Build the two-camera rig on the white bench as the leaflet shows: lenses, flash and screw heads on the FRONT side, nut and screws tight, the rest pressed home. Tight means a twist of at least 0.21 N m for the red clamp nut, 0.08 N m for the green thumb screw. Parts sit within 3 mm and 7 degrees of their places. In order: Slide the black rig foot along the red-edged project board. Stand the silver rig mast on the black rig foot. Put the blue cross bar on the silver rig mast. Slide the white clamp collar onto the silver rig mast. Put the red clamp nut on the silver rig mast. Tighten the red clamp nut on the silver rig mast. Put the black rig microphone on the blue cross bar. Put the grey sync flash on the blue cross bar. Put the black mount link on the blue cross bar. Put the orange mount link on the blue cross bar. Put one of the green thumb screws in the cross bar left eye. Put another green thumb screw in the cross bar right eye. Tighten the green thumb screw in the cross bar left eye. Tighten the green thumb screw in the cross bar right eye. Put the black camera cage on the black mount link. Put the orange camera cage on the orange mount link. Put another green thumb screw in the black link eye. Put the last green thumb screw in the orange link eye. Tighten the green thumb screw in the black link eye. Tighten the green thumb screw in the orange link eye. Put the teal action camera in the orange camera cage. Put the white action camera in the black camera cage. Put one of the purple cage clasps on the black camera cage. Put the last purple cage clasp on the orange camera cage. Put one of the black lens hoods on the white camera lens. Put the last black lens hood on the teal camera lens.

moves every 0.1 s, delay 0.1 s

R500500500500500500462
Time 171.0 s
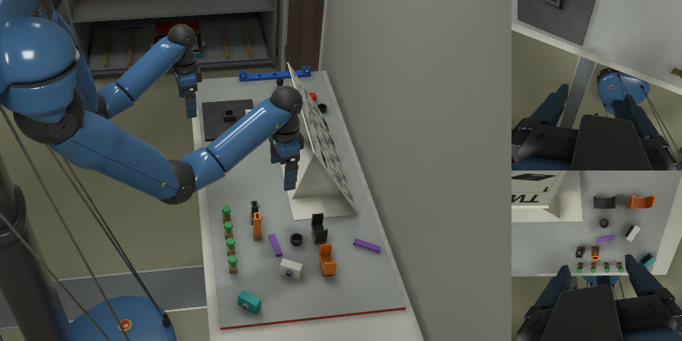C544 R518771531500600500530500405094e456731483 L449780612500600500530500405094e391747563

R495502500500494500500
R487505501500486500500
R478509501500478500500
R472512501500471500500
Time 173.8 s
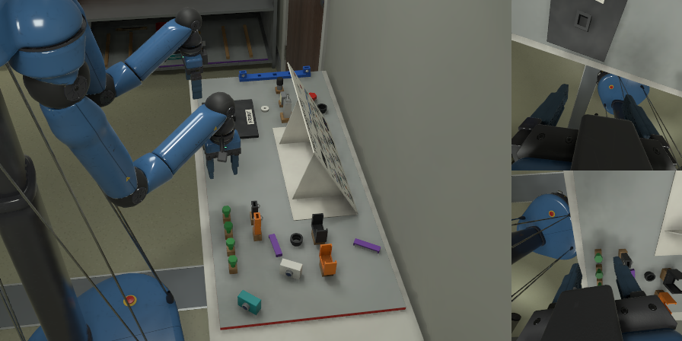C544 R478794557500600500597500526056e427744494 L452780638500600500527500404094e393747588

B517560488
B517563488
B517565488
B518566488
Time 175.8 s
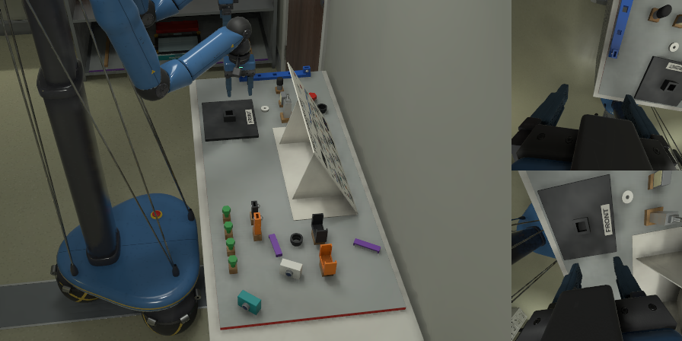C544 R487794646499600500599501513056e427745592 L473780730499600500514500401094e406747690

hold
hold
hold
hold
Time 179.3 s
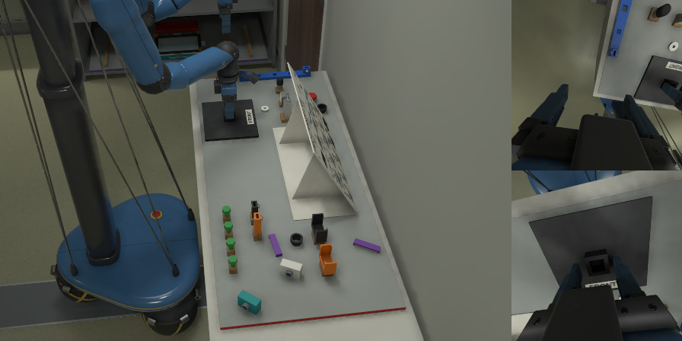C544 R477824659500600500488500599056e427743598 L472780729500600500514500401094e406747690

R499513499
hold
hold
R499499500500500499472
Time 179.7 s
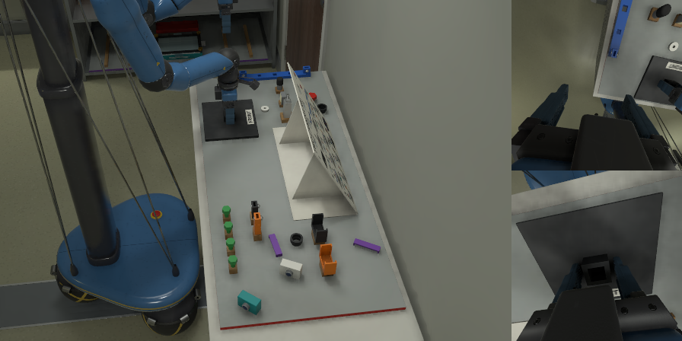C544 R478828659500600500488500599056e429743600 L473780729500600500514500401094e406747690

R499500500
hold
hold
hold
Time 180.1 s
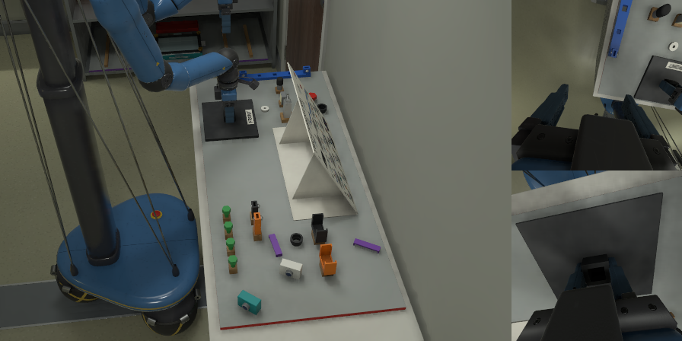C544 R478828659501600500488500599040e429743600 L472780729500600500514500401094e406747690

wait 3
R499496499
R499493499
R498492500500504500500
R497492500500507500500
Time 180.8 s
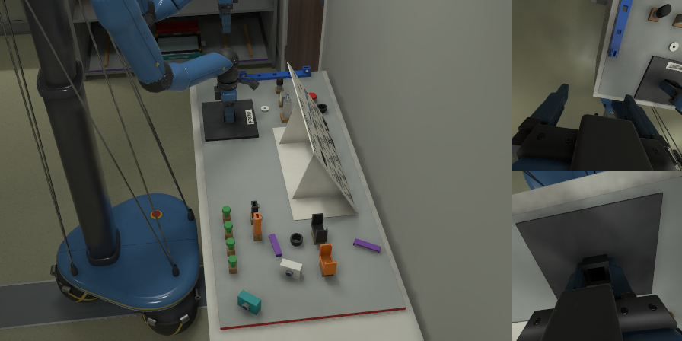C544 R478828659501600500488500599040e428743599 L473780730499600500514500401094e406747690

R495492500500513500500
R494493501500518500500
R493493501500520500500
R492493500500521500500
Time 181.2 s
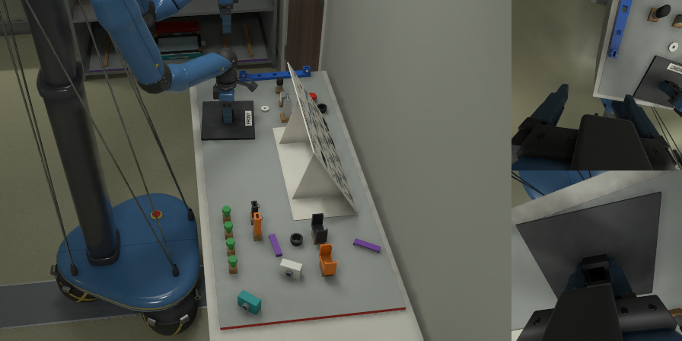C544 R476828658500600500501500600040e427743598 L473780729500600500514500401094e406747690

R492493498500522500500
R492493497500522500500
R493493495500521500500
R493493493500521500500
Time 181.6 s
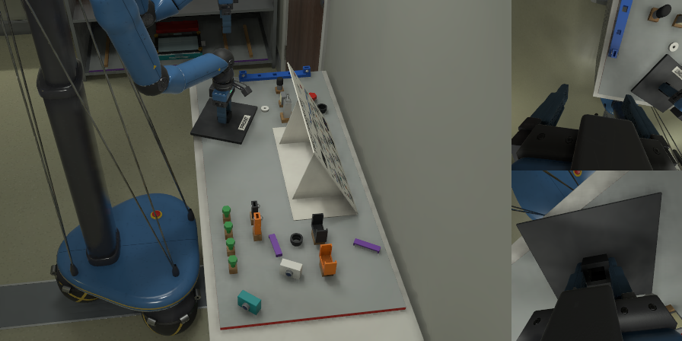C544 R473828658500600500531500595040e425744596 L473780729499600500514500401094e406747690

R494493491500522500500
R494493490500521500500
R496493489500520500500
R497493488500520500500
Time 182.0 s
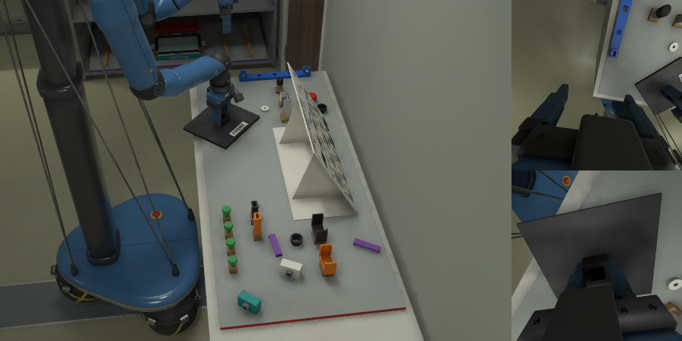C544 R471828654500600500559500581040e423745593 L473780729499600500514500401094e406747690

R497493487500521500500
R498493487500521500500
R499493486500520500500
R500493485500520500500
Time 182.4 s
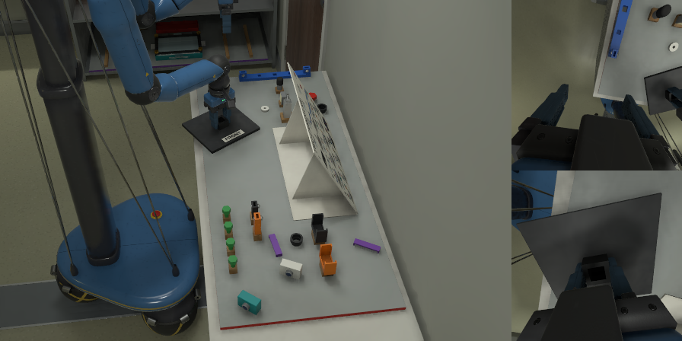C544 R471828649500600500581500559040e420746589 L473780729499600500514500401094e406747690

R500493484500521500500
R500493484500521500500
R501493484500520500500
R502493484500520500500
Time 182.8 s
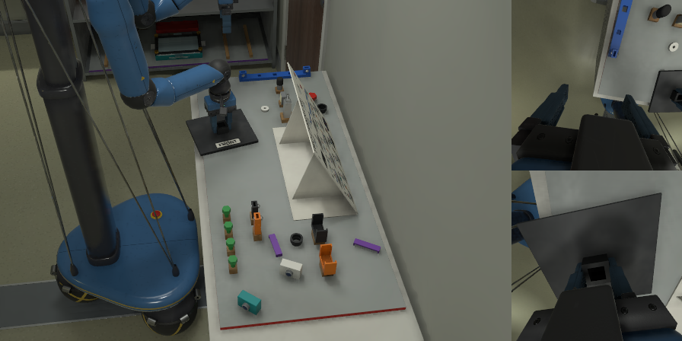C544 R471828642500600500595500531040e418747585 L473780729499600500514500401094e406747690

R503493483500521500500
R504494483500521500500
R504494483500520500500
R504494483499520500500
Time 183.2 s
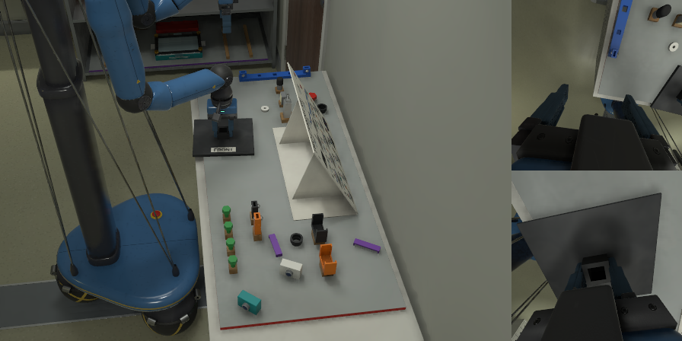C544 R474828635500600501600500501040e416747582 L473780729499600500514500401094e406747690

R504494482499521500500
R505494482499521500500
R506494482499521500500
R507494483499521500500
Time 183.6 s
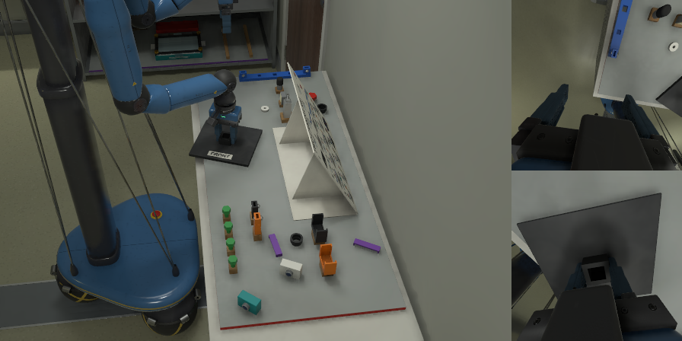C544 R477828628500600501596500470040e414747580 L473780729500600500514500401094e406747690

R507494484500520500500
R508494483500521500500
R509494483499523500500
R508494484499523500500
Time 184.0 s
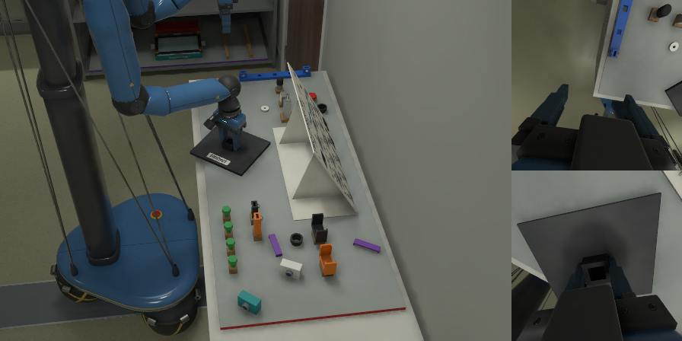C544 R480828621500600501583500444040e413747579 L473780730500600500514500401094e406747690

R509495485500523500500
R510495484500524500500
R510495486500524500500
R509495489500523500500
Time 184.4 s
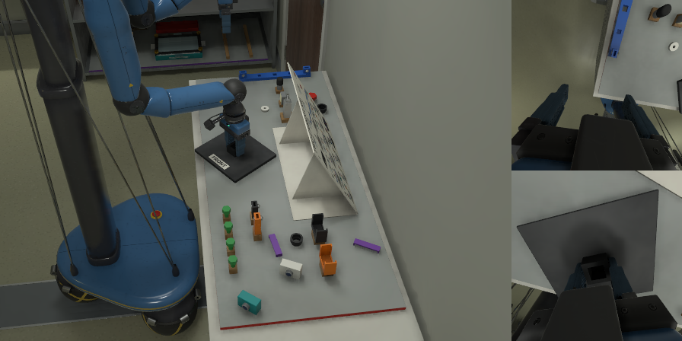C544 R484828615500600500562500422041e414747579 L473780729500600500514500401094e406747690

R509495491500522500500
R508491493500521499500
R506491495500520499500
R505491497501518500500
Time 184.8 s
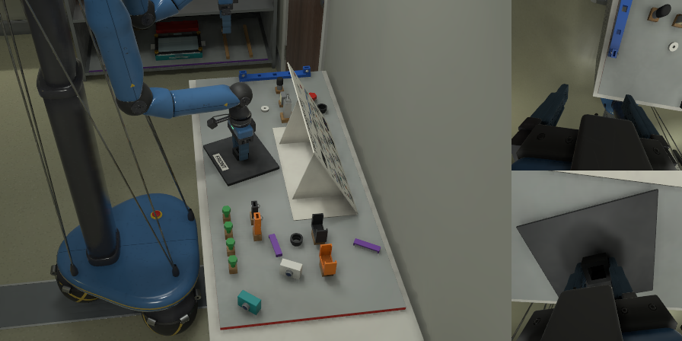C544 R488827611500600500537500407041e416747579 L473780729499600500514500401094e406747690

R502492498500515500500
R500493499500512499500
R499493500500509499500
R499494500500507500500
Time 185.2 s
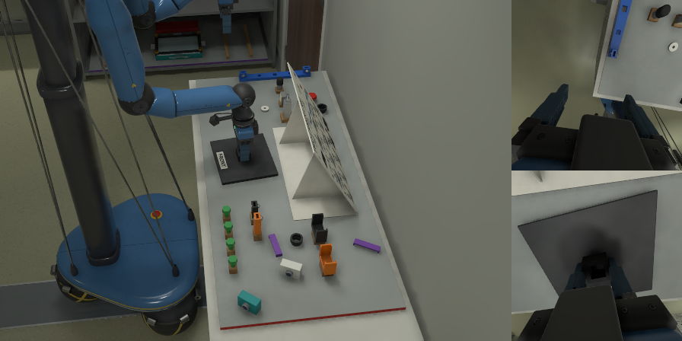C544 R490827610500600500519500402041e417747580 L473780729499600500514500401094e406747690

R499497501
R499500501
hold
R499501500
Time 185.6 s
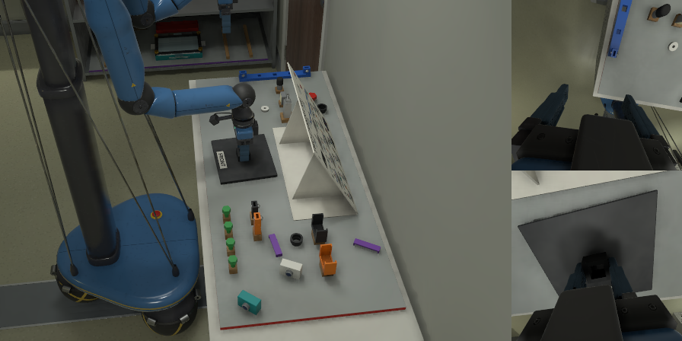C544 R490827610500600500516500401041e418747580 L472780729500600500514500401094e406747690

hold
hold
R499498500500502500500
R499501500500501500511
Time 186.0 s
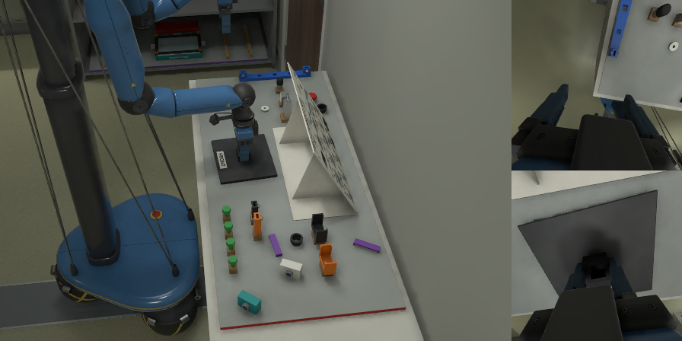C544 R490827610500600500516500401041e418747580 L472780729500600500514500401094e406747690

hold
hold
hold
hold
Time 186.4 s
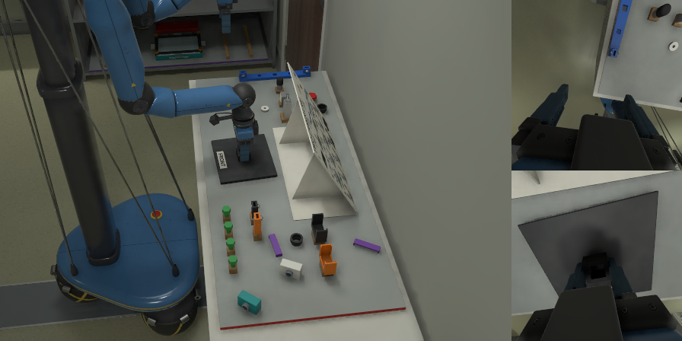C544 R490827610500600500517500401042e418747580 L472780729500600500514500401094e406747690

hold
R496499499500500500500
R497486499
R499472502500500499500
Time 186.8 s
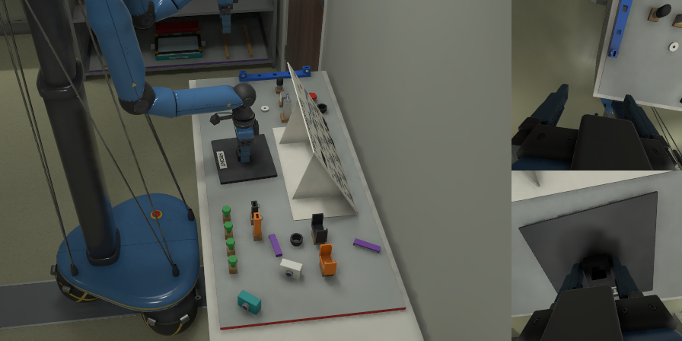C544 R491827610500600500516500401052e418747580 L473780729500600500514500401094e406747690

R505463514501500495500
R511461529501501490488
R517464543502501486500
R521469552503500483500
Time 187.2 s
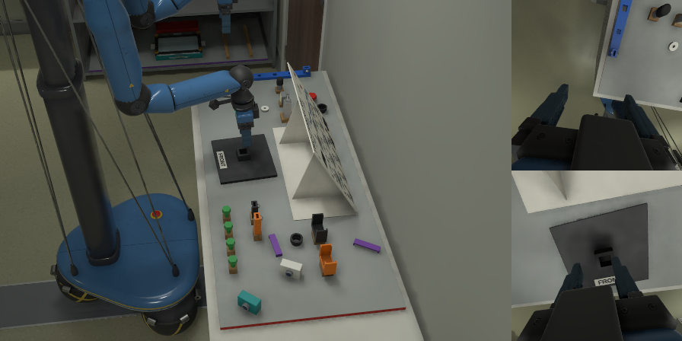C544 R493812616508600501515500401052e416747579 L472780729500600500514500401094e406747690

R524473557503500482500
R525477558503501481500
R527481558503501480500
R528485555503500480500
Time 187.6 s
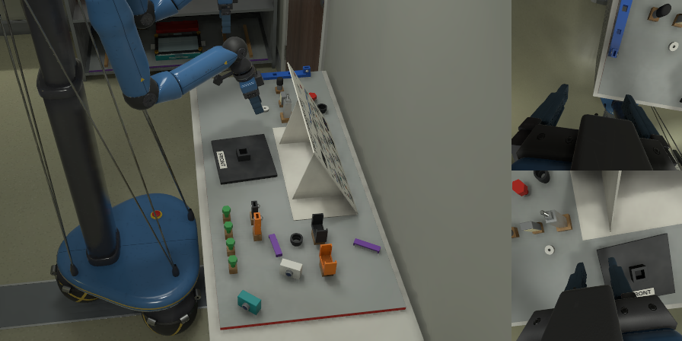C544 R504800641534594504514499401040e421746586 L472780729500600500514500401094e406747690

R525496542503500485500
R521506527502500490500
R512506512501500495500
R503502502
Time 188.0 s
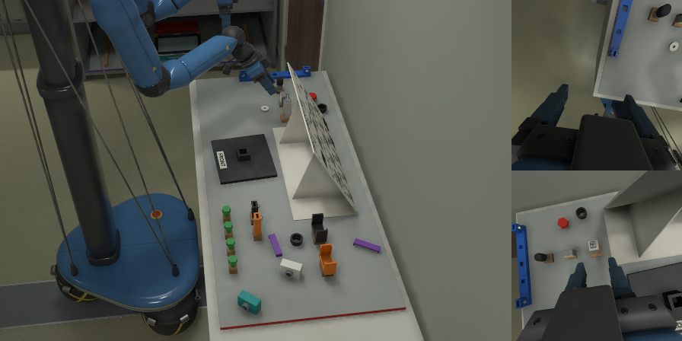C544 R515798660555583507513500401040e428744596 L472780729500600500514500401094e406747690

hold
hold
hold
hold
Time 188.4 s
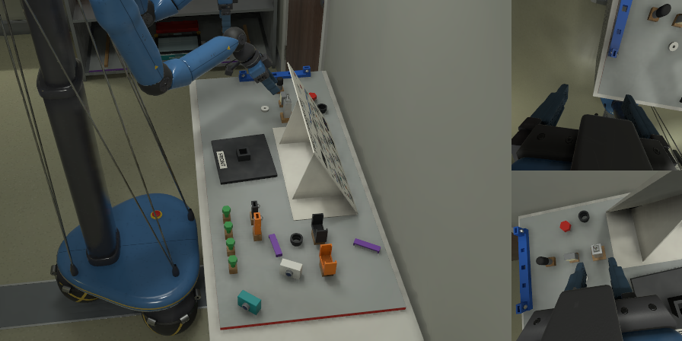C544 R516798660556583507513500401040e428743597 L472780729500600500514500401094e406747690

R506510501500500499500
R513520501
R515523501
R514522501
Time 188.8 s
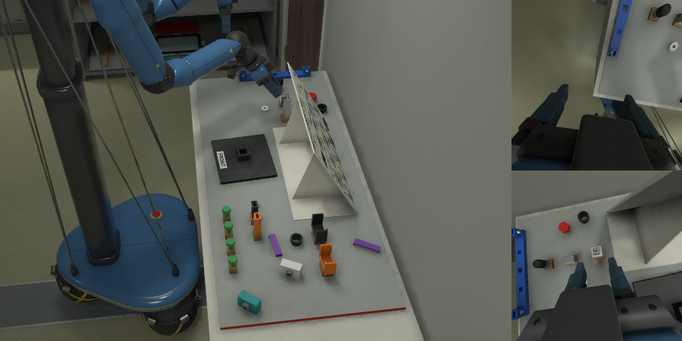C544 R519803661556582507513500401040e431743598 L472780729500600500514500401094e406747690

R513520501
R513520502
R511518502
R509514501
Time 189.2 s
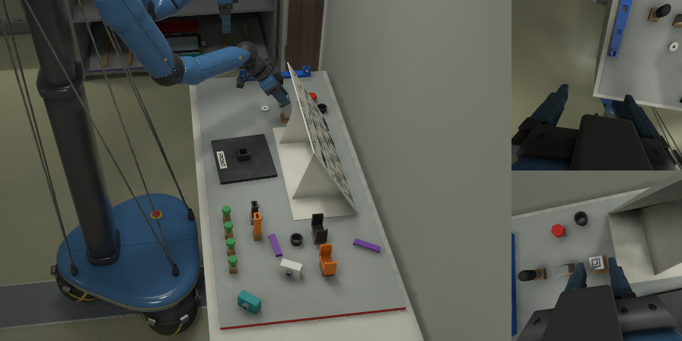C544 R526812662556582507513500401040e437739604 L473780729500600500514500401094e406747690

R504508500
hold
hold
R498499499501500500472
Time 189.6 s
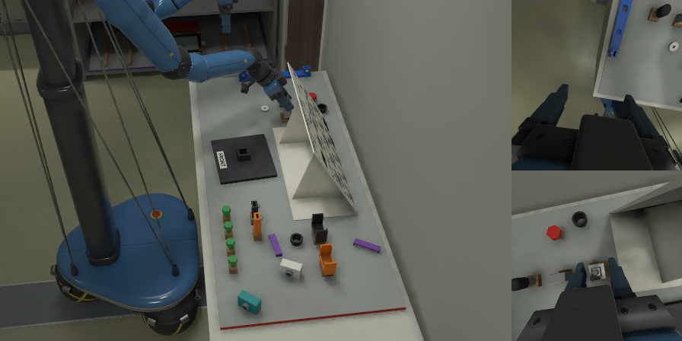C544 R529817662556582507513500401040e441737606 L473780729500600500514500401094e406747690

hold
R499499500500500500500
hold
hold
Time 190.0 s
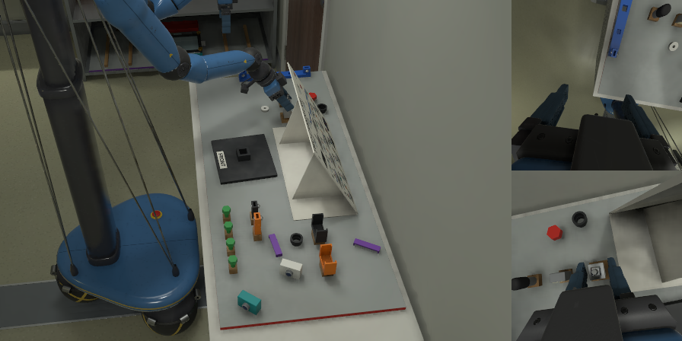C544 R529816662556582508513500401030e441737606 L472780729500600500514500401094e406747690

hold
hold
hold
R499490499
R498480498
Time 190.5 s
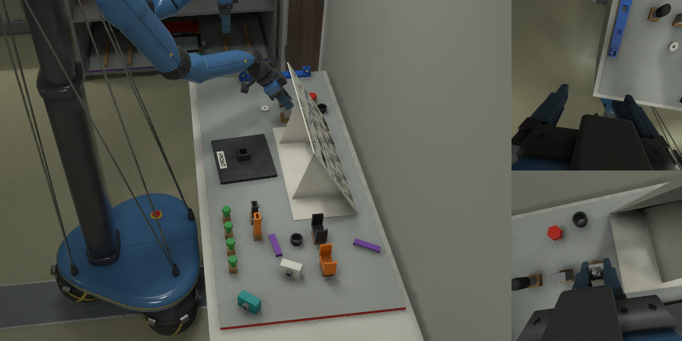C544 R529816662556582508513500401023e441737606 L472780729500600500514500401094e406747690

R494473493
R488470484
R478474470500499500500
R470480458500498500500
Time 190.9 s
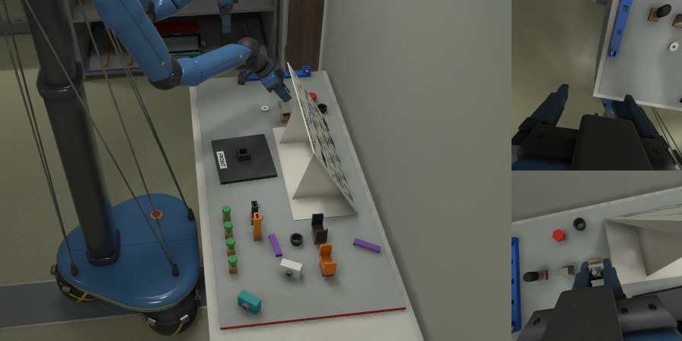C544 R525804657556582508514501401023e435741600 L473780729500600500514500401094e406747690

R466485451500498499500
R465489450499498499500
R465494449
R465496450500499500500
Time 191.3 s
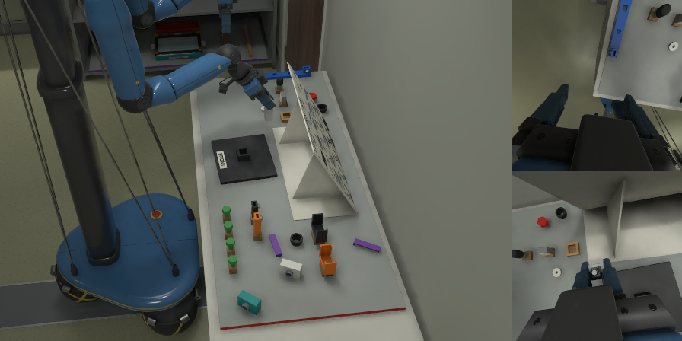C544 R511798636556582510517500401023e417747582 L472780729500600500514500401094e406747690

R464499450500498500500
R466504452
R473512462499499499500
R481518474
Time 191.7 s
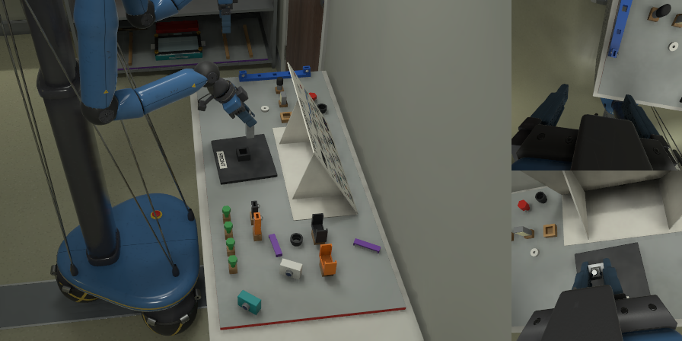C544 R496799615555582511519500402023e396746567 L472780729500600500514500401094e406747690

R489519487500499500500
R496515496
R499508500
hold
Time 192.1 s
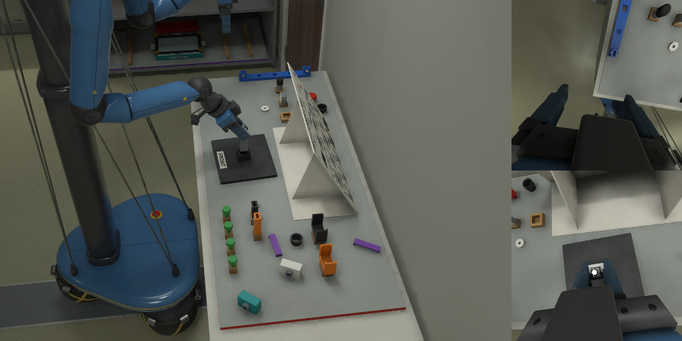C544 R492806610555582512521500402023e389744565 L472780729500600500514500401094e406747690

R499500500
hold
hold
R498504500
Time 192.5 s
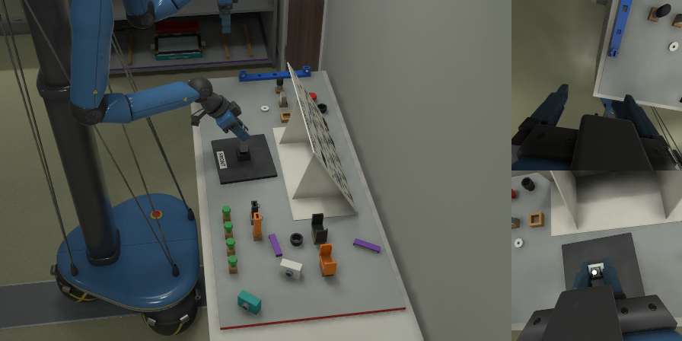C544 R493806610556582512521500402023e389744565 L472780729500600500514500401094e406747690

R498509500501501500500
R498512500
R499514500
R499515500
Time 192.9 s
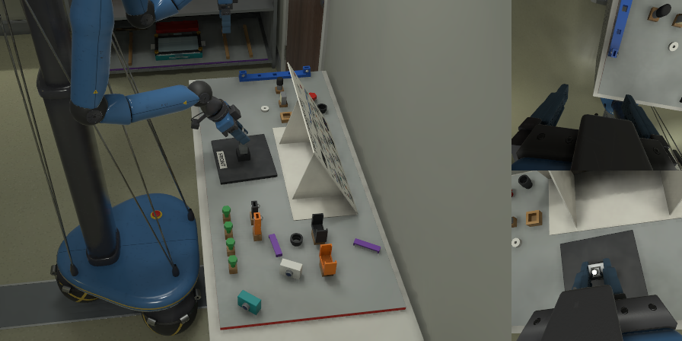C544 R492810610556582512520501402023e389744565 L472780729500600500514500401094e406747690

R499512500
R498507500
hold
hold
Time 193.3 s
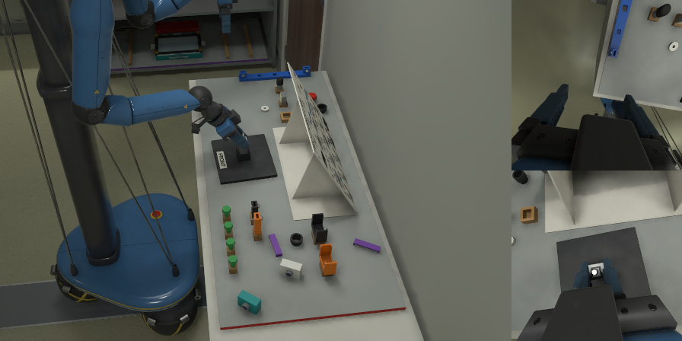C544 R492814610556582512520501402023e390745566 L472780729500600500514500401094e406747690

hold
R499501499500500500500
R499501499500500500510
R499500500
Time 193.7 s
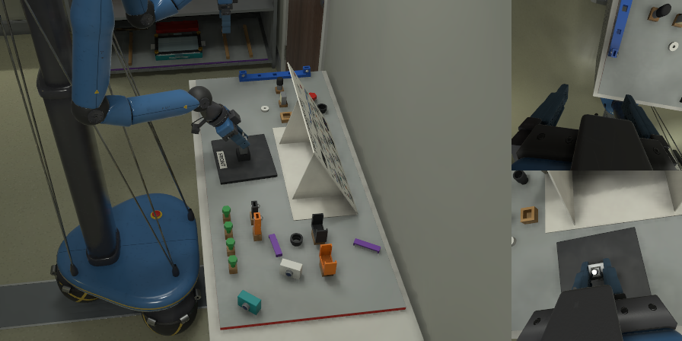C544 R492814610556582512520501402023e390745566 L472780729500600500514500401094e406747690

hold
hold
hold
hold
R497498499 L501502500500500500460
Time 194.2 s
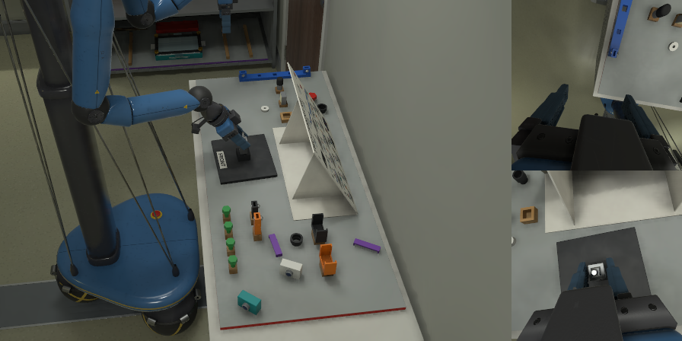C544 R492814610556582512520501402033e390745566 L473780729500600500514500401094e406747690

R491489498 L513510498500500498460
R484479497 L527519495501500496460
R480473496 L540527493501500494500
R480472494500501499500 L548533493501500493460
